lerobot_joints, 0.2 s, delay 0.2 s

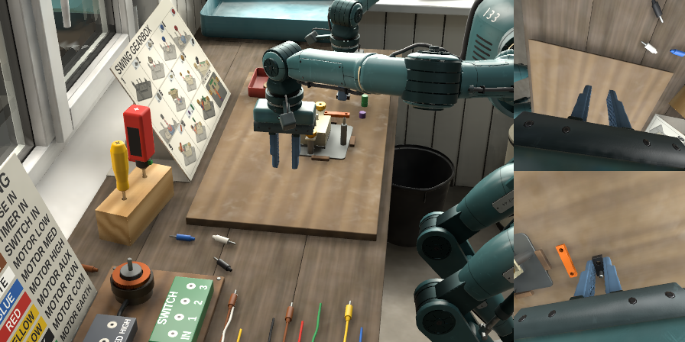R joints 85 46 -93 110 84 -84 67, 423 -172 51, 0 1 -100, -4 -100 -1, 15. L joints 119 50 -124 92 -72 79 124, 493 304 142, -1 0 -100, 100 -1 -1, 27. Torso joints 286. Base. Camera 288 1635 973, 16 -83 -54, -98 -18 -2
{"right_j1.pos": 84.8, "right_j2.pos": 45.6, "right_j3.pos": -93.4, "right_j4.pos": 110.4, "right_j5.pos": 84.2, "right_j6.pos": -84.3, "right_j7.pos": 67.5, "right_grip.pos": 13, "left_j1.pos": 118.6, "left_j2.pos": 50.1, "left_j3.pos": -124.0, "left_j4.pos": 91.9, "left_j5.pos": -72.0, "left_j6.pos": 79.1, "left_j7.pos": 124.0, "left_grip.pos": 24, "t1.pos": 286.4, "forward.pos": 0.0, "left.pos": 0.0, "turn_left.pos": 0.0}

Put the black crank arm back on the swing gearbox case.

{"right_j1.pos": 89.8, "right_j2.pos": 34.5, "right_j3.pos": -91.5, "right_j4.pos": 104.9, "right_j5.pos": 89.6, "right_j6.pos": -88.2, "right_j7.pos": 72.7, "right_grip.pos": 0, "left_j1.pos": 118.7, "left_j2.pos": 50.1, "left_j3.pos": -123.9, "left_j4.pos": 91.9, "left_j5.pos": -71.9, "left_j6.pos": 79.3, "left_j7.pos": 124.0, "left_grip.pos": 24, "t1.pos": 285.0, "forward.pos": 0.0, "left.pos": 0.0, "turn_left.pos": 0.0}
